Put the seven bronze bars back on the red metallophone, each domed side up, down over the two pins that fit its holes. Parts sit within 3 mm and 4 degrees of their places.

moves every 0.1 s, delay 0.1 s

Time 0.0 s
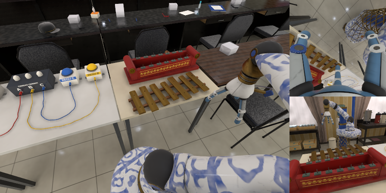C548 R592617340500600500420500441142t500418647i571541647m429541647e576561260

hold
B500498500
B502493500
B504485500
B506477500
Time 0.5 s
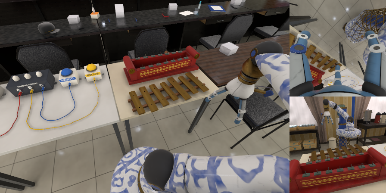C548 R592617340500600500420500441142t500418647i571541647m429541647e576561260

B507469500
B508463500
B510457501
B512452501
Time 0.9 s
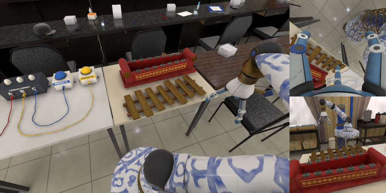C548 R592617340500600500420500441142t500418647i571541647m429541647e575561259

B513447500
B513443500
B513441500
B514440501
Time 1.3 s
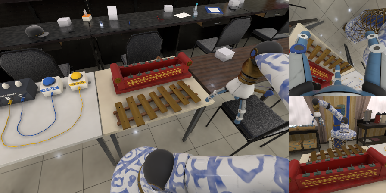C548 R592617340500600500420500441142t500418647i571541647m429541647e574561258

B514440501
B514440500
B514442500
B513445500
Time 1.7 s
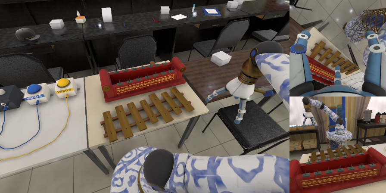C548 R592617340500600500420500441142t500418647i571541647m429541647e574561258

B512449501
B511454501
B510459500
B508465500
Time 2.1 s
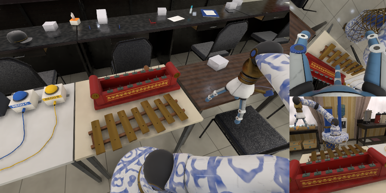C548 R592617340500600500420500441142t500418647i571541647m429541647e575561259

B506473500
B504481500
B503488500
hold
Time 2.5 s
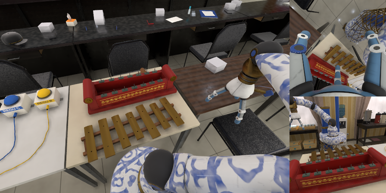C548 R592617340500600500420500441142t500418647i571541647m429541647e576561260

hold
hold
hold
R491502501t500501500i499500500m501500500
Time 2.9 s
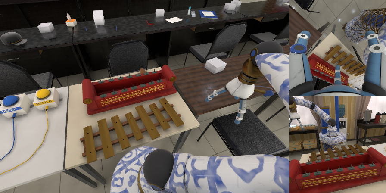C548 R592617340500600500420500441142t500418647i571541647m429541647e576561260

R480504501500501500500t500507500i494497500m506497500
R466508501t500512500i490494500m510494500
R456511502500502500500t500511500i491494500m509494500
R449512502t500509499i491495499m509495499
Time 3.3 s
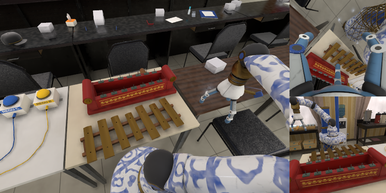C548 R582619341501600500419501441129t500428647i563536647m437536647e575560260

R446512503500502501500t500506500i491495500m509495500
R444513503500502501500t500505500i490495500m510495500
R444513503500502501500t500505500i491495500m509495500
R444513502500502501500t500507500i496498500m504498500
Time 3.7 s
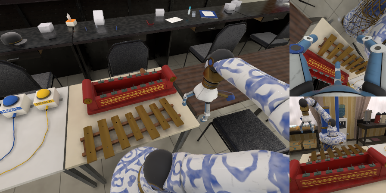C548 R559625342501600500417501444106t500436647i551530647m449530647e570554261

R445513502500502501500t500508500i497498500m503498500e490489518
R445513503500502501500t500500501i495497500m505497500e489488521
R445512503500502501500t500510500i480488497m520488497e485486524
R444512503500503501500t500501500i500499500m500499500e481484526
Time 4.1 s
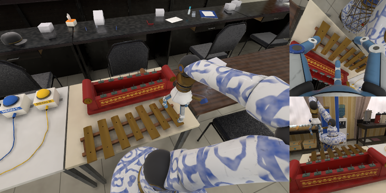C548 R536630344501600500416501446093t500442647i545526647m455527647e565548268

R444512503t500502499i505503500m495503500
R445513503500502502500
R445513503500502502500
R445513503501503501500i502501500m498501500
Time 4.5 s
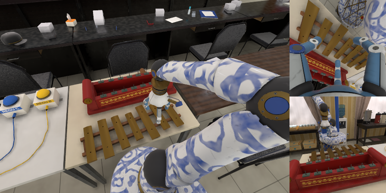C548 R513635345501600500414501449091t500445647i546527647m454527647e554541280

R445515503501503501500
R449520504501503501500e455489528
R455524504500504502500e460495530
R463531504501504502500e472502536
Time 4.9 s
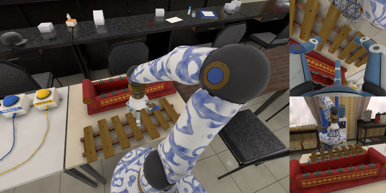C548 R491643346501600500412501453093t500445646i547527647m453527647e536535292

R470537503501504501500e483510543
R479543502e489515546
R487545502e490518543
R493538501501500501500e491515534
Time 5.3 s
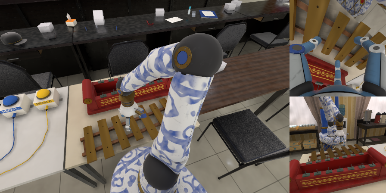C548 R480660346501600499410500457093t500445646i547527647m453527647e527538310

R497527500
R500515500
hold
hold
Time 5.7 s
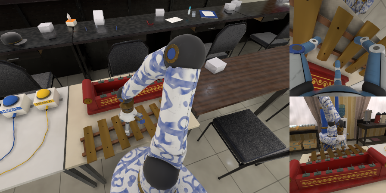C548 R479670347500600499410500457093t500445646i547527647m453527647e524543321

hold
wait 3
R500499501
hold
hold
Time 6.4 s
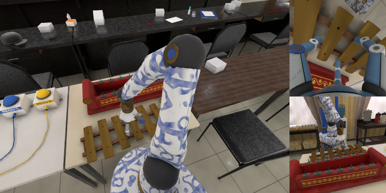C548 R479670347500600500410500457093t500445646i547527647m453527647e524543321

hold
R499508504499499503500
R499516508498499505500
R500520508498499504500
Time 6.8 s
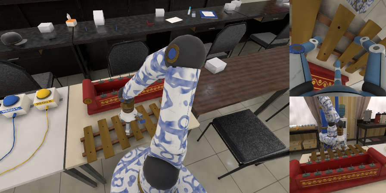C548 R479672348498600499410497456093t500445646i547527647m453527647e525544322

R500519503t500503500i498499500m502499500
R499512500t500505500i496497500m504498500
R500505500t500505500
Rt500505500i496498500m504497500
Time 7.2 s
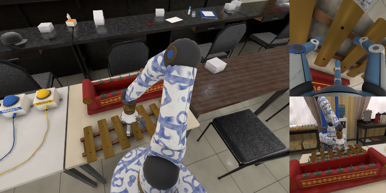C548 R479678349495600497411494456087t500449646i545526647m455526647e526550329

Rt500505500i495498500m504497500
Rt500505500i495498500m504497500
Rt500499500i496498500m504498500
Rt500499500i496497500m505498500
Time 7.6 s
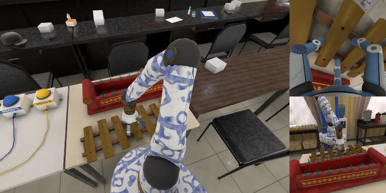C548 R479678349495600498411495456078t500452647i540523647m460523647e525550329

R499500500i496497500m505498500
Ri496497500m504498500
R500500500i496498500m504497500
Ri495498500m504497500
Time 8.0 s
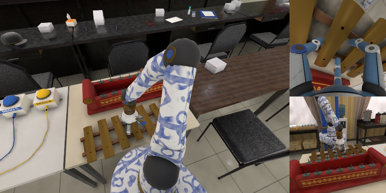C548 R479679349495600498411495456071t500451647i535520647m465521647e525550329

Ri495498500m504497500
Ri496497500m505498500
Ri496497500m505498500
Ri496497500m505498500
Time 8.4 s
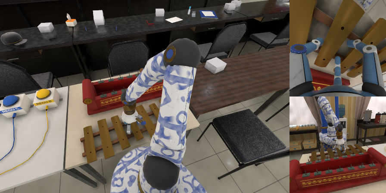C548 R479679349495600498411495456064t500451647i530517647m470518647e525550329

R500501500i494497500m506496500
R500504500501500497500i490495500m510494500e495503504
R499507500502500495500t500505499i495497498m504497498e490504507
R499507500t500518497i484491492m516491492e492504506
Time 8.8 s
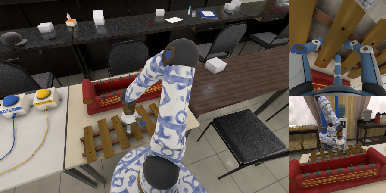C548 R479680349498600498410497456051t500451647i522513647m478513647e525550330

R500504500501500499500t500531492i473484482m527484482e499503504
Rt500537488i468481476m532481476e502502502
Rt500536487i478482482m522482482
Rt500539486i485481487m515482487
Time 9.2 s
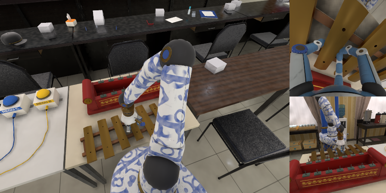C548 R479681349500600500410500456029t500456646i506510639m494509639e523552332

Rt500538486i486481487m515481487
Rt500537487i486480487m514480487
hold
Ri487479486
R499499499e503501501
R499497499t500538486i488479486m513479486e507501500
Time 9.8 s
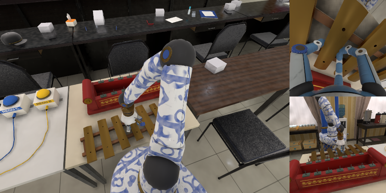C548 R479681349500600500410500456028t500456646i506509640m494509640e523552332

R500492499e509500498
R500486499i489478487m512478486e511496493
R500476500e511490485
R500464500i490477487m511478486
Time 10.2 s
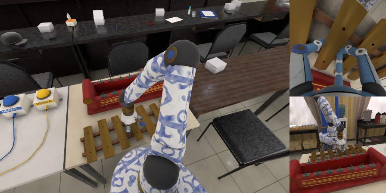C548 R479679349499600500410499456029t500456646i506509641m494509641e527552331

R500453500
R501448501500501499500m510477487
R503448506500503499500
R506450513500503500500i492477487m509477487
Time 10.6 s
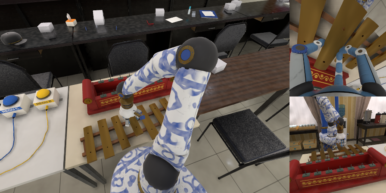C548 R479662349499600500410500456029t500456646i506509641m494509641e532544319

R511456525500503500500
R515465536500503500500i493476488m508476488
R519477545500503500500
R522486550500503499500i494476488m506476488e509514521
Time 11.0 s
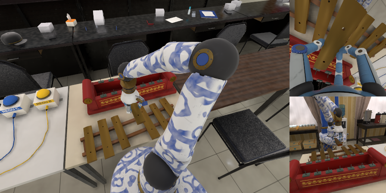C548 R483644359499600500408499461028t500455646i506509641m494509641e537542312

R523492552500502499500e507517526
R523496553e506520527
R524497553501501499500t500539485i495476488m505476488e505522526
R524497553502502499500e503522526
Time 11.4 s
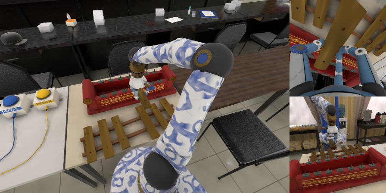C548 R493642380499600499407499464028t500455646i507508641m494509641e542550322

R523496553502502499500e501523526
R523496553502502499500e498525527
R523495553e495527527
R524495554502502500500e491529528
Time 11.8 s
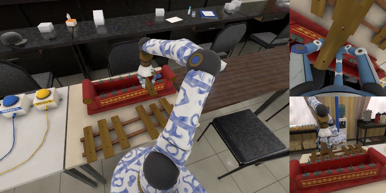C548 R503642402499600499406499466028t500455646i507508641m494508641e543561334

R523495553i495476489m504476489e485530529
R522496551502502499500e480533530
R518498544e477533527
R515502535e475532523
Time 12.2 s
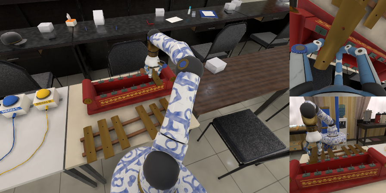C548 R513642424499600498405498468028t500455646i507508641m494508641e538575346

R511506524e480525516
R507509516e486518509
R503505508e493508505
Re498501501
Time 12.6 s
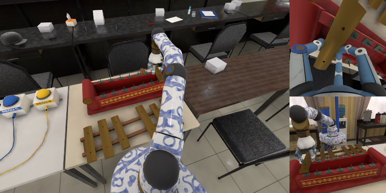C548 R518646434499600499405499469028t500455646i507508641m494508641e530587354

hold
hold
R500496500
hold
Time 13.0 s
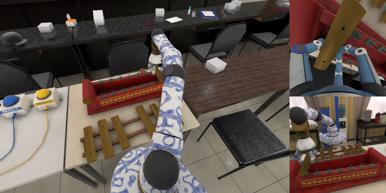C548 R518647435499600500405499469028t500455646i507508641m494508641e530588355

R500496502
R501497505
R500498505
R500498503500501499500
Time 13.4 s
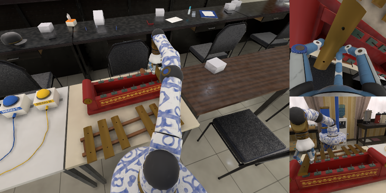C548 R518648437499600499405499469028t500455646i507508641m494508641e528590356

R500499500
R500500499m503476490
R500500499
R500501499
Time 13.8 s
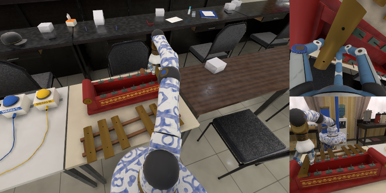C548 R518649437500600499405499470028t500455646i507508641m494508641e526592356

R500502499
R500502500
R500501500
hold
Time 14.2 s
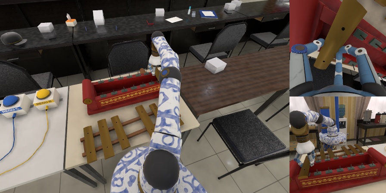C548 R518652437500600499405500470029t500455646i507508641m494508642e527592357

hold
hold
R500500500
R500504500
R500506500t500540484i496476490
